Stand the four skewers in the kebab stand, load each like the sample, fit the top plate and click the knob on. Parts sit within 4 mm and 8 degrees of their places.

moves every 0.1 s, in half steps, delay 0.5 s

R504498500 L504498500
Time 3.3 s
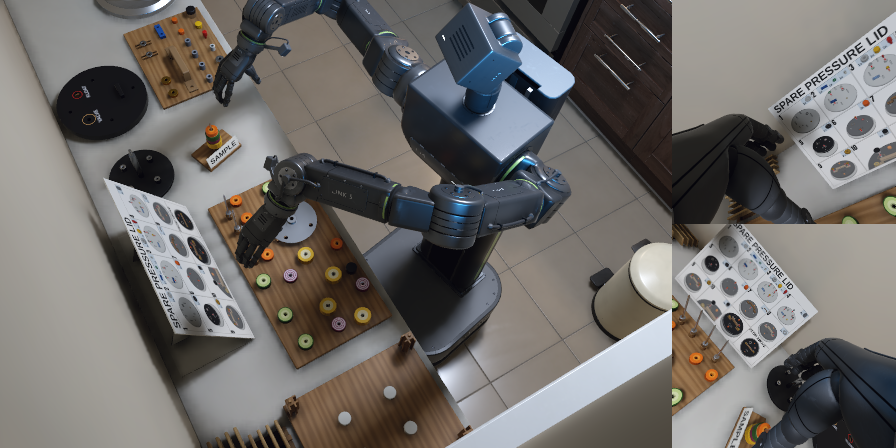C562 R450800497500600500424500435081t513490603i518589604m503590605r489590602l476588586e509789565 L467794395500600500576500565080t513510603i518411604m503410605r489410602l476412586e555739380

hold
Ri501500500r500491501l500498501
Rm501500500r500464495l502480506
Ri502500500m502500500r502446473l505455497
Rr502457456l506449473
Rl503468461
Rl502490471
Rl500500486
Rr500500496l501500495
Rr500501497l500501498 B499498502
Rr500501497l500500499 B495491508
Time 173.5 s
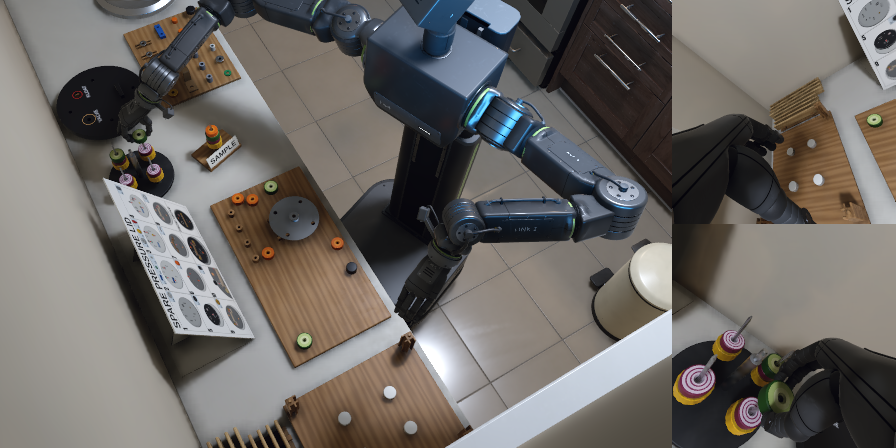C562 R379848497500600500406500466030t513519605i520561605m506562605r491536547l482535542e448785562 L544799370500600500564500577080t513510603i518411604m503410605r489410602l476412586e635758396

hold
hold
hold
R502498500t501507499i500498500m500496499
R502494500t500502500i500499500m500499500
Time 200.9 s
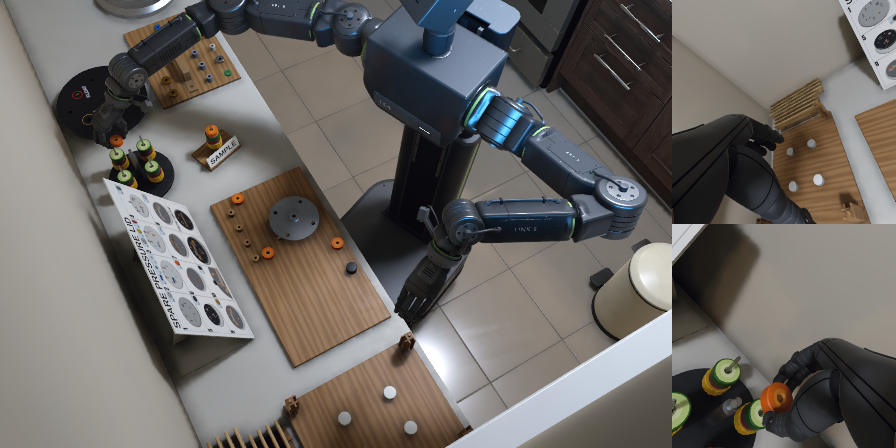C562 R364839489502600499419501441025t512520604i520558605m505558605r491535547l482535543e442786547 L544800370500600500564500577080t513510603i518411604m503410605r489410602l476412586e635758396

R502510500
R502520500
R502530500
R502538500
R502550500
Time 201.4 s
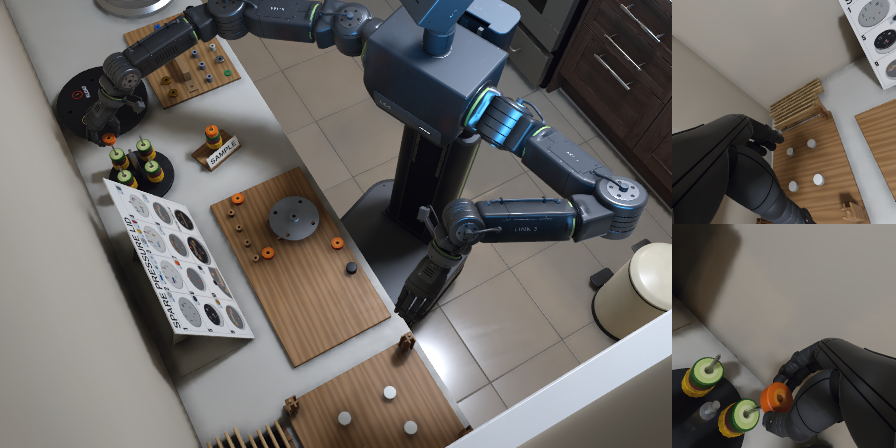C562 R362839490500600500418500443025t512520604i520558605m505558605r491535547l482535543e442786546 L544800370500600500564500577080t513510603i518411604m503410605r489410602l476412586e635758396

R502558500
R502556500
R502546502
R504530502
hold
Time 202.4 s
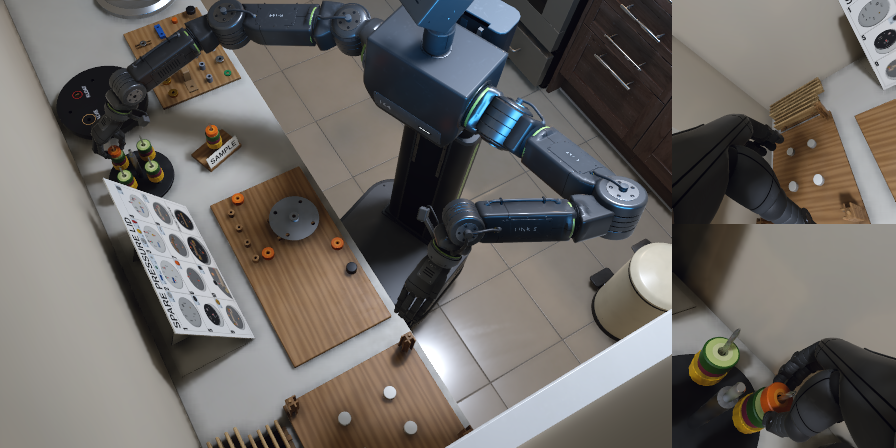C562 R362853490500600500418500443025t512520604i520558605m505558605r491535547l482535543e442792542 L544800370500600500564500577080t513510603i518411604m503410605r489410602l476412586e635758396

R502496500t501509498i499495499m501496499
R502492502t500503500i500498500m500499500
R502478502t500499500i500501500m500501500
R506460500t500499500i500501500m499501500
R519442491500496500500t500499500i500502500m500502500
R540430477500492500500t500498500i500503500m500502500
R571432459500484500500t500495500i500506500m500506500r500500501l500500501e507466542
R598444441500476500500t501492500i500508500m500508500r500499504l501498502e511470545
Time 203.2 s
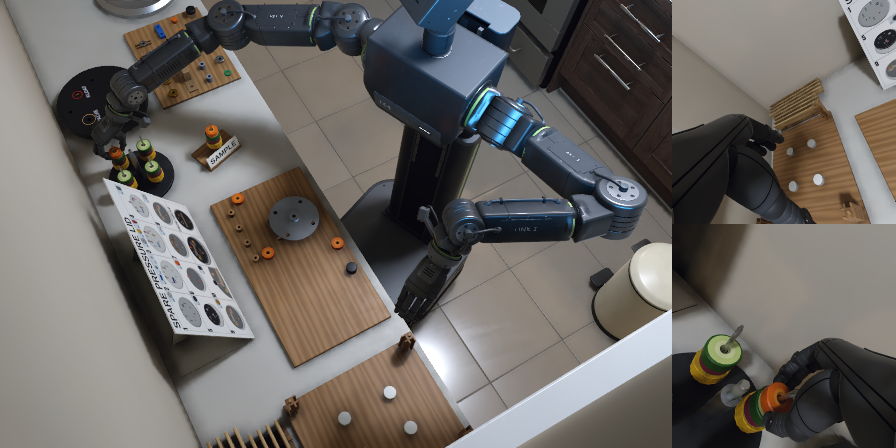C562 R362853490500600500418500443027t512519604i520558605m505559605r491535547l482535543e442792543 L544800370500600500564500577080t513510603i518411604m503410605r489410602l476412586e635758396

R619456427500470500500i500507500r500499503l500498504e511476539
R631468421500468498500r500499506l500499503e510484531
R635474418500468498500
R637482418500466498500l501500501
R638492416500466498500r500500502l501500501
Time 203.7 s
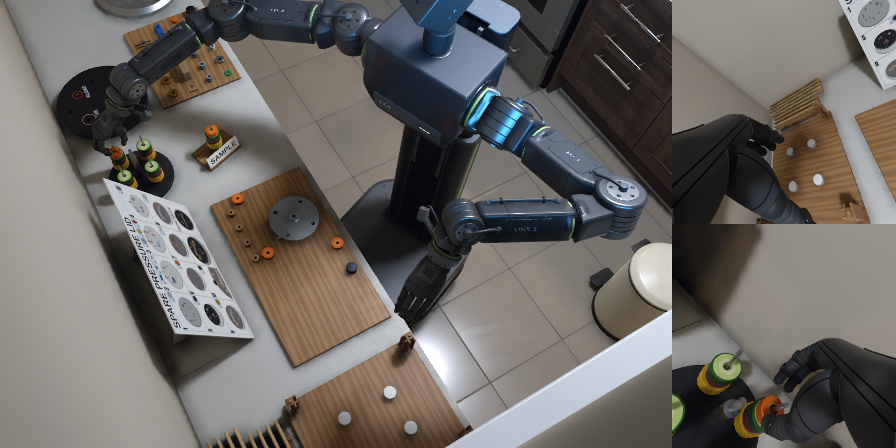C562 R368842486500600500420500440036t512515605i520563605m505564605r491535548l482535543e443786549 L544800370500600500564500577080t513510603i518411604m503410605r489410602l476412586e635758396

R638502416500466498500l500500501
R638518416500466498500l500500501
R636530416498466498500l500500501
R633542418498468498500l500500501e489518461
R631548421498468498500l500500501e488522451
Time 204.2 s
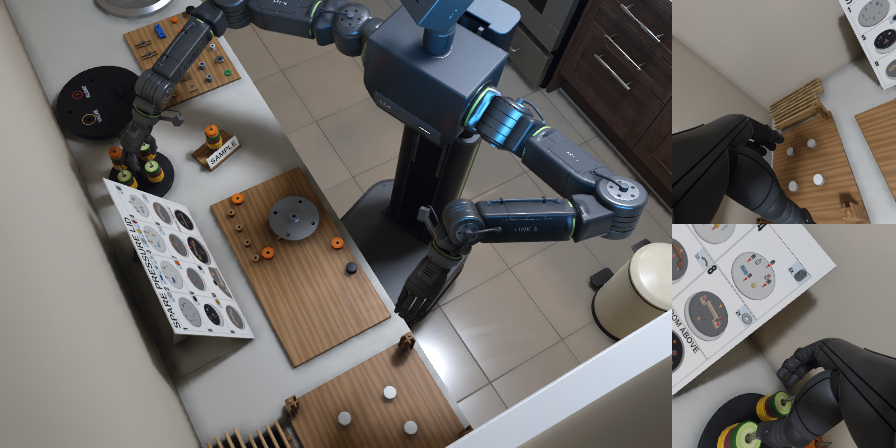C562 R391837471499600500434500425046t513510604i520569605m505568605r491534554l482533547e444784553 L544800370500600500564500577080t513510603i518411604m503410605r489410602l476412586e635758396

R629552423500468498500l500500501e488524441
R629554423500468498500e489530435
R629554423500468500500l501500501e491534426
R627554423500468500500e494538420
R627556423500468500500e498542414
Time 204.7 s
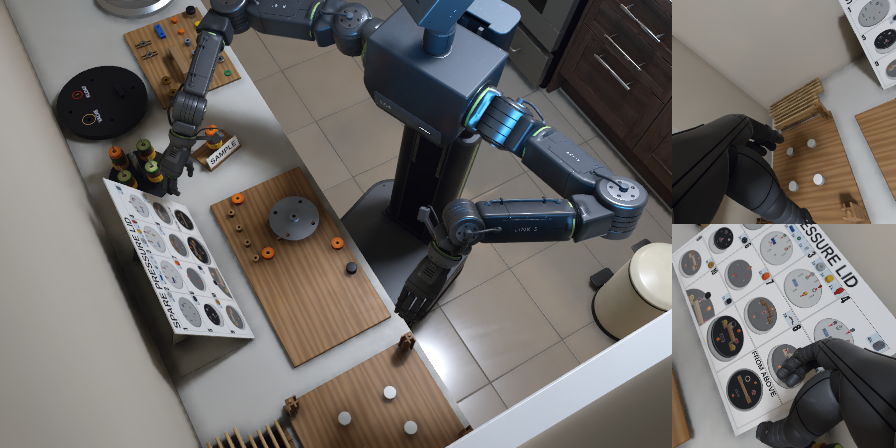C562 R417841455499600500452500412046t513510604i520569605m505568605r492534555l482533549e443787548 L545800370500600500564500577080t513510603i518411604m503410605r489410602l476412586e635758396

R627556423498470500500e504546410
R619562427498472500500e510550409
R610568436498474500500e514550415
R581566452500480498500
R552558470
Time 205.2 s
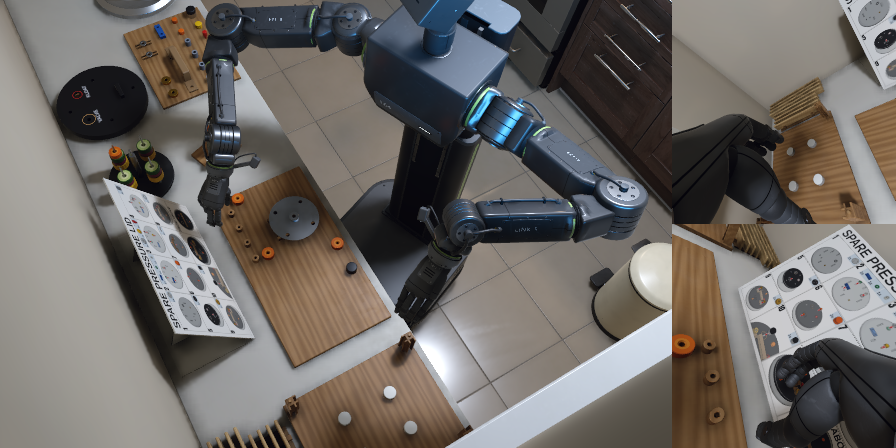C562 R441852440500600500472500404046t513510604i520569605m505568605r492534556l482533550e441793534 L545800370500600500564500577080t513510603i518411604m503410605r489410602l476412586e635758396

R525540486500494500500
R512522497
hold
hold
hold
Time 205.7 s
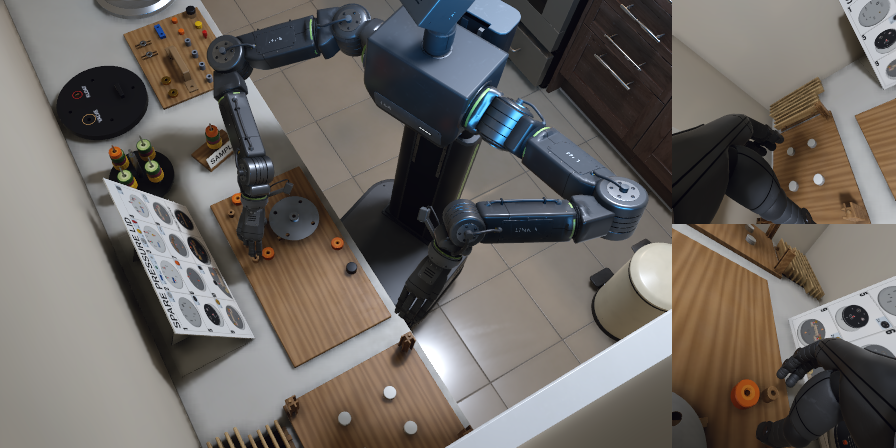C562 R461864427500600500488500401046t513510604i520569605m505569605r492534556l482533550e443802519 L545800370500600500564500577080t513510603i518411604m503410605r489410602l476412586e635758396

hold
R500514502t500506500i500494500m500495500
R500526502498500498500t500511500i500489500m500489500
R500530504t500504500i500498500m500498500
Rt500508499i500497500m500497499r500500498l500500499
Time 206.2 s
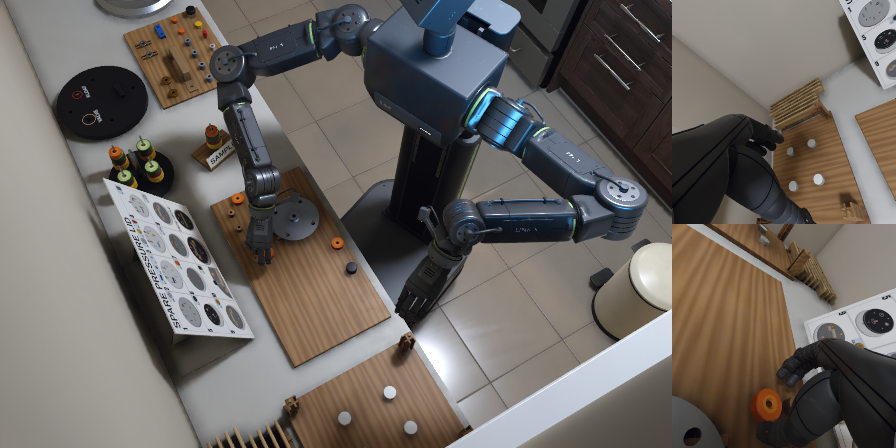C562 R463868426500600500490500400046t513510604i520569605m505569605r492534556l482533550e444804518 L545800370500600500564500577080t513510603i518411604m503410605r489410602l476412586e635758396

R500510502t500502500i500496500m501496500r500499500l500500501
Rt500503500i500495500m500495500r500500501l500500501
Rt500502500i500496500m500496500r500500501l500500501
R500496502t500504499i500500499m500501499l500500499
R500484504t501509498i500498499m500499499r500500498l500500498
R496466506t501512497i499496499m500497499l501500498
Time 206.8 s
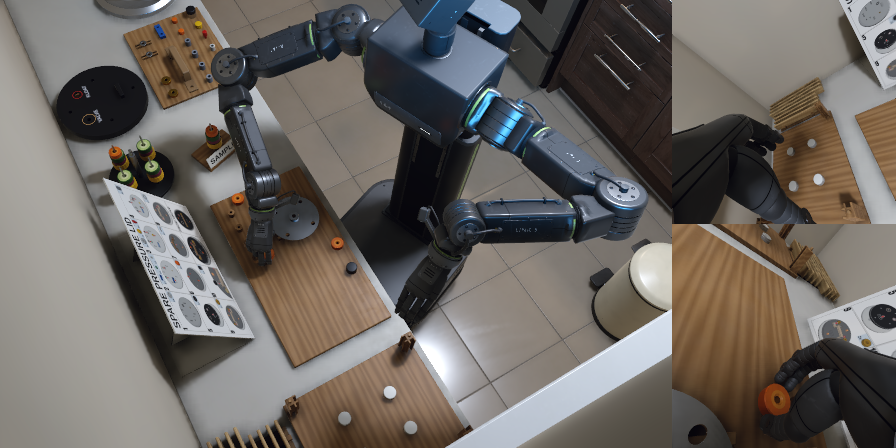C562 R463872426501600499490500400031t513519604i520562605m505562605r492534555l482533549e444806518 L545800370500600500564500577080t513510603i518411604m503410605r489410602l476412586e635758396

R479444522500506500500r500500497l501500498
R457428539500514500500i499493499m500494499l501500498
R430428561500522500500r500500498
R411438578500530500500r500500498l500500498
R398448589500534500500r500500498l500500498e493450593
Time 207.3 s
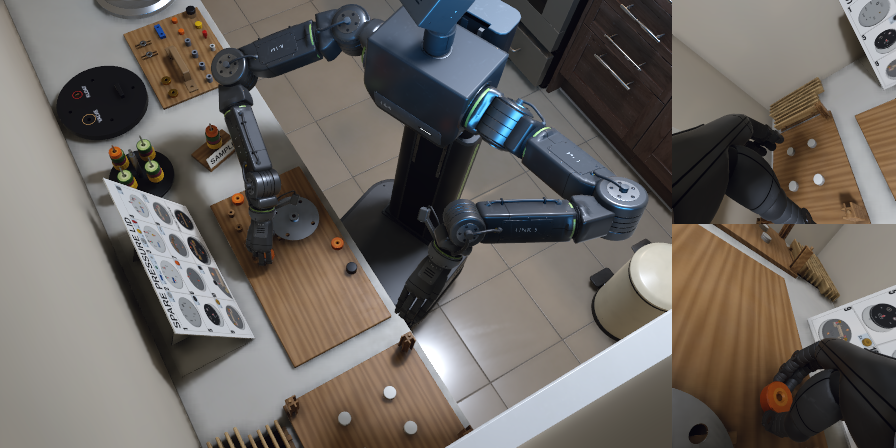C562 R463871426501600499490500400026t513521604i520560605m505560605r492534554l482533549e444805519 L545800370500600500564500577080t513510603i518411604m503410605r489410602l476412586e635758396

R392456594500536500500e499454594
R391458596500536500500r500500498l500500498
R391460596502536500500
R391460596502536500500
R391460596502536500500r500501498l500501499
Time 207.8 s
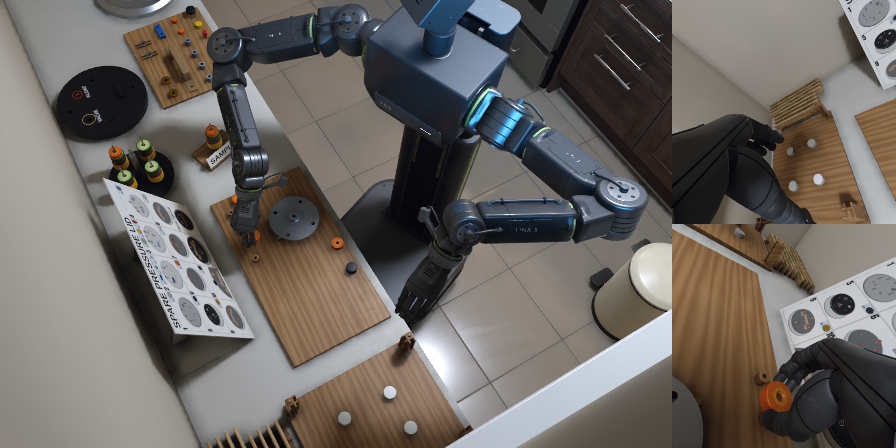C562 R451859436500600499476499403025t513521604i520559605m505559605r492533551l482533546e442798532 L545800370500600500564500577080t513510603i518411604m503410605r489410602l476412586e635758396

R391460596500536500500
R391460596500536500500
R391458596500536502500
R391460596500536502500
R391460596500536502500
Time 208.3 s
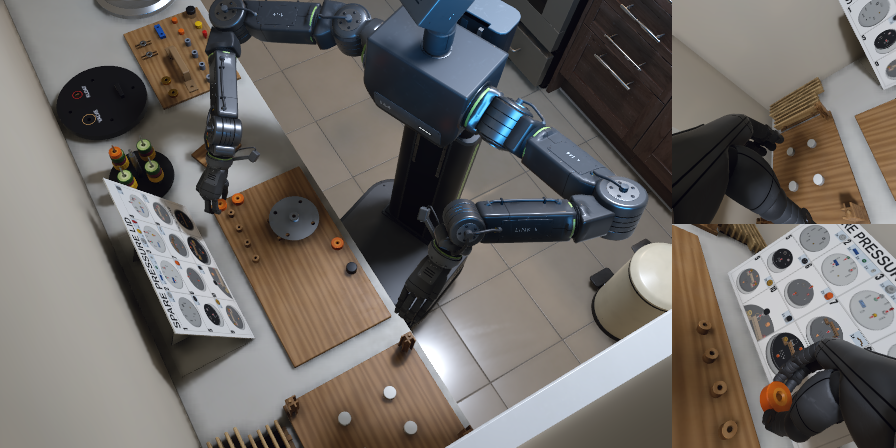C562 R430851454501600499454500411025t513521604i520559605m505559605r492534549l482533544e443790549 L545800370500600500564500577080t513510603i518411604m503410605r489410602l476412586e635758396

R391464596500536500500
R389468596500536500500
R389474596502538500500
R391482596502536500500
R396488592500536502500
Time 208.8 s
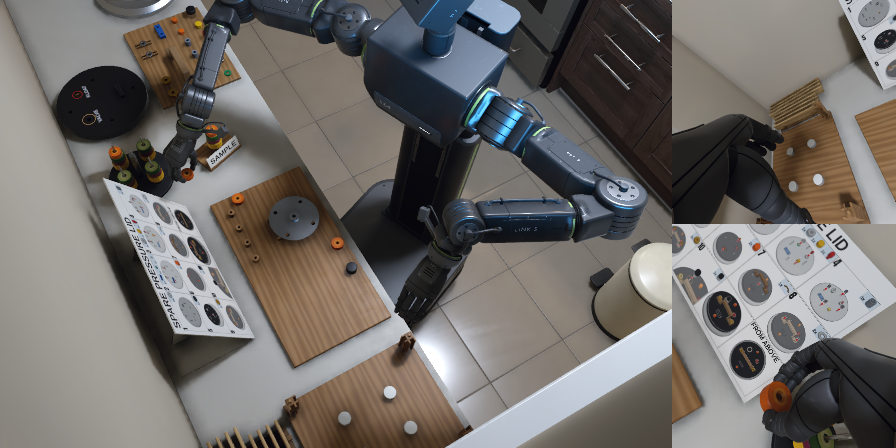C562 R408844472500600499434500425025t513521604i520559605m505559605r492534548l482534543e447785560 L545800370500600500564500577080t513510603i518411604m503410605r489410602l476412586e635758396

R415494576500528502500
R438496557500522502500
R462496535
hold
R494498506
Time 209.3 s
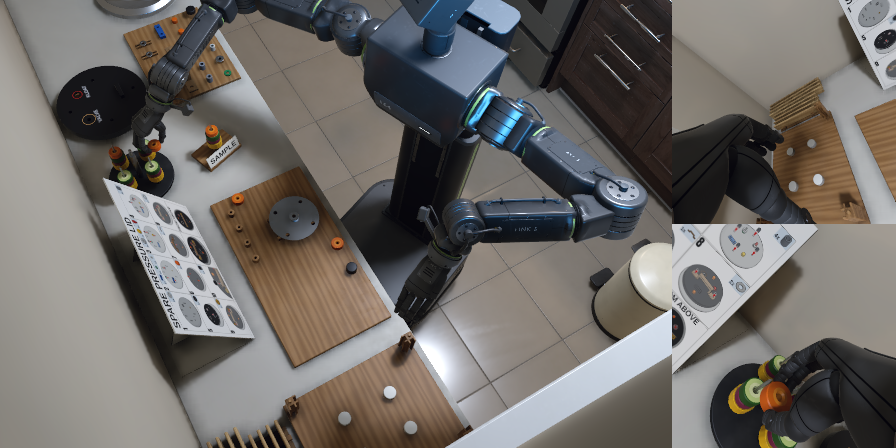C562 R387839490501600499418501442025t513521604i520559605m505559605r492534548l482534543e449783564 L544800370500600500564500577080t513510603i518411604m503410605r489410602l476412586e635758396

hold
hold
hold
hold
hold
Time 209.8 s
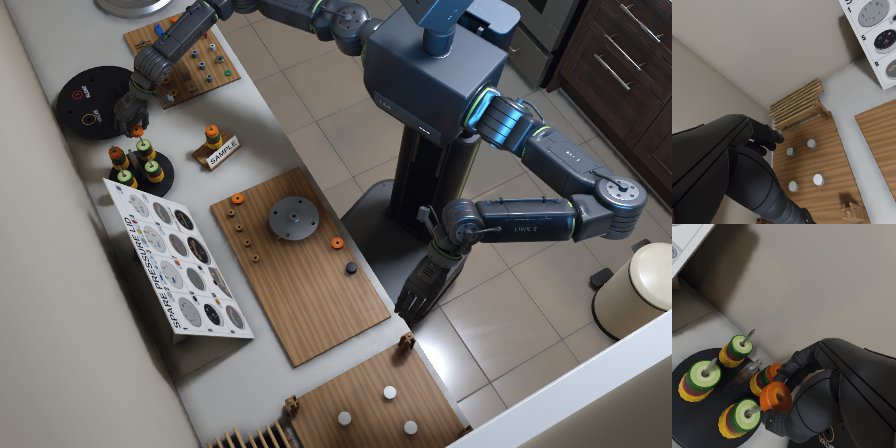C562 R378839498500600499413500450025t513521604i520559605m505559605r492534548l482534543e449783564 L544800370500600500564500577080t513510603i518411604m503410605r489410602l476412586e635758396

R504498500
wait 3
R506512502
R508528503
R508548503
R504560504
R502564502
R502560502e491508485
R502542502
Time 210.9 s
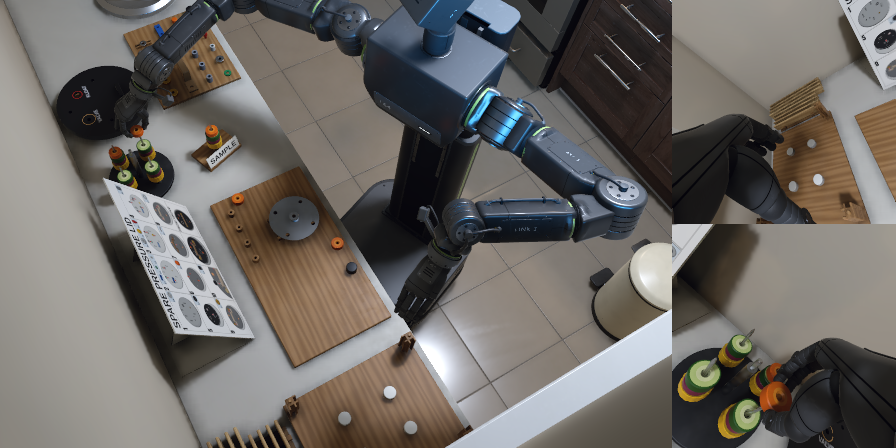C562 R379840497500600499413500450025t513521604i520559605m505559605r492534548l482534543e449783564 L544800370500600500564500577080t513510603i518411604m503410605r489410602l476412586e635758396

hold
R504508500
hold
hold
hold
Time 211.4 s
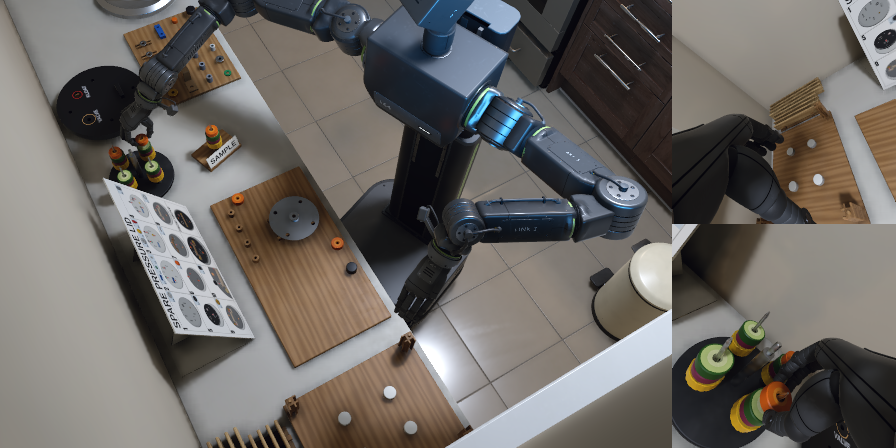C562 R379851498500600500413500451025t513521604i520559605m505559605r492534548l482534543e448785562 L544800370500600500564500577080t513510603i518411604m503410605r489410602l476412586e635758396

Rt500507499i500496499m500496498r500501500l500501500
R502494502t500502500i500499500m500499500
R502480502t500499500i500501500m500501500r500499500l500499500
R504464500i500502500m500502500r500499500l500499500
R516448493t500499500i500502500m500502500
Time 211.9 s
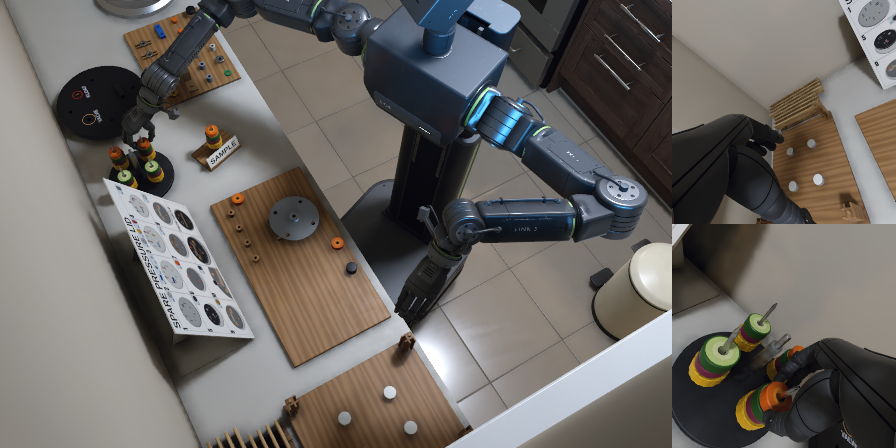C562 R379853498500600499413500451025t513521604i520559605m505559605r492534548l482534543e448785562 L544800370500600500564500577080t513510603i518411604m503410605r489410602l476412586e635758396

R533444486498500498500t500498500i500503500m500503500
R562454472494498496500t500494500i500506500m500506500r500500501l500500501
R591472457490498495500t500492500i500507500m500508500r500499502l501499502
R614496444487496493500t500493500m500506500r500501504l501499504
R626516439485494491500r500500504
